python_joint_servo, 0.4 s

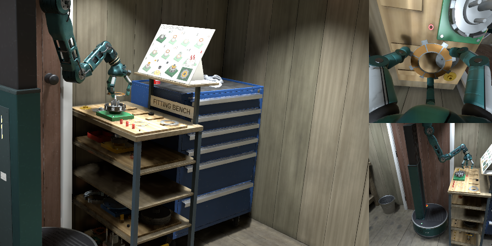R joints -17 17 103 -29 -91 -139, 502 75 952, 1 0 -100, -85 52 -1, 90, tips 0 -56 152, 45 26 152, -45 26 152. Torso joints 762. Base. Camera -1072 -1739 1395, 74 63 -24, 66 -75 6
arm.servo_j([-0.299, 0.295, 1.805, -0.503, -1.582, -2.431])
arm.gripper.move(0.090)
arm.move_thumb(0.000, -0.056, 0.152)
arm.move_index(0.045, 0.026, 0.152)
arm.move_middle(-0.045, 0.026, 0.152)
torso.move(0.762)
base.move(0.000, 0.000, 0.000)

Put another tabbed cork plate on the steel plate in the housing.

arm.servo_j([-0.178, 0.183, 2.115, -0.582, -1.813, -2.445])
arm.gripper.move(0.075)
arm.move_thumb(0.000, -0.035, 0.150)
arm.move_index(0.018, 0.011, 0.146)
arm.move_middle(-0.018, 0.010, 0.146)
